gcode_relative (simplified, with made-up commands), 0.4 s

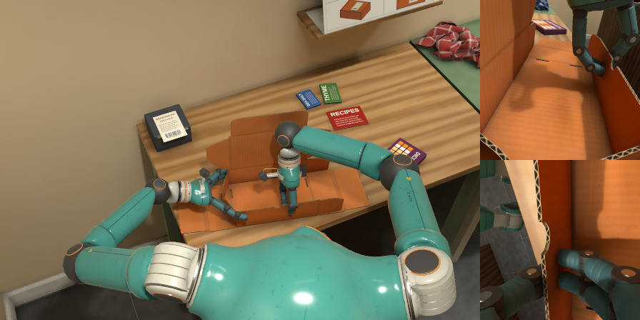R 418 17 54, -31 -7 -95, 91 26 -32, 0, tips 0 -10 145, 12 5 145, -12 5 145. L 450 162 65, 26 -93 -28, -95 -29 9, 126, tips 0 91 135, 12 -91 136, -12 -92 135. Base. Camera -506 47 1364, 64 7 -77, 9 -100 -2

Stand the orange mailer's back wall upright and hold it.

T1 G91 G1 X0.0 Y0.0 Z0.0 A0.0 B0.0 C0.0 S0.5
T2 G91 G1 X-1.2 Y2.5 Z-8.2 A1.5 B-4.8 C-1.8 S126.1
T2 M100 (middle) 0.0 1.6 1.1
